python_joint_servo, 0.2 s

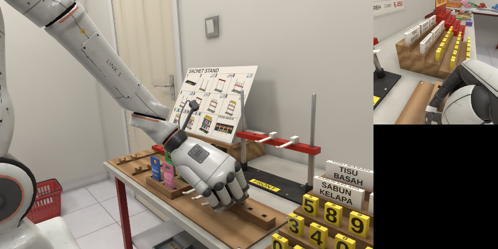R joints -8 1 140 -87 50 155, 536 -84 45, 50 0 -86, 0 -100 0, 0, tips 21 51 176, 23 81 178, 8 62 101, -14 57 90, -30 56 80. Torso joints 382. Base. Camera 89 -515 376, 57 79 -22, 80 -60 -7
arm.servo_j([-0.148, 0.021, 2.450, -1.515, 0.870, 2.710])
arm.gripper.move(0.000)
arm.move_thumb(0.021, 0.051, 0.176)
arm.move_index(0.023, 0.081, 0.178)
arm.move_middle(0.008, 0.062, 0.101)
arm.move_ring(-0.014, 0.057, 0.090)
arm.move_little(-0.030, 0.056, 0.080)
torso.move(0.382)
base.move(0.000, 0.000, 0.000)

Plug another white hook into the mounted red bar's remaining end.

arm.servo_j([-0.148, 0.011, 2.448, -1.504, 0.874, 2.691])
arm.move_thumb(0.022, 0.057, 0.174)
arm.move_index(0.024, 0.075, 0.176)
arm.move_middle(0.009, 0.062, 0.097)
arm.move_ring(-0.014, 0.057, 0.086)
arm.move_little(-0.029, 0.057, 0.078)
